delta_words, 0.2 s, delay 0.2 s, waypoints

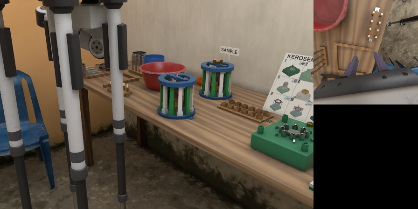R -249 322 1749, 1 100 0, -47 0 -88, 46. Base. Camera 558, 0 35 93, 100 0 0

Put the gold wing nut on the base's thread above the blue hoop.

R right 0 tipaway 0 B538569560
